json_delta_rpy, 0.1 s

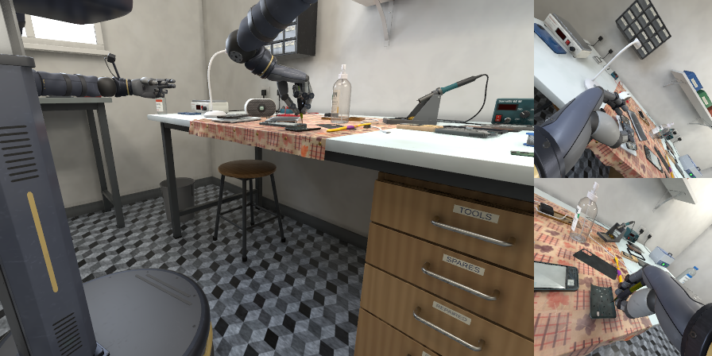R 423 -350 821, 30 -16 -94, 64 -70 32, 3, tips 15 38 124, 24 58 126, 6 54 125, -10 43 56, -22 42 51. L 471 229 904, 29 -96 0, -96 -29 0, 35, tips 15 -22 124, 24 -72 125, 6 -72 125, -10 -40 66, -22 -39 59. Base. Camera -283 -670 856, 82 49 -29, 52 -86 0

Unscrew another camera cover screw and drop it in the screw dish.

{"right": {"position": {"x": 0.1, "y": 0.2, "z": -1.3}, "grip": 0.00, "thumb": {"thumb_x": 0.0, "thumb_y": -2.1, "thumb_z": 1.1}, "index": {"index_x": 0.1, "index_y": 1.1, "index_z": 0.2}}}
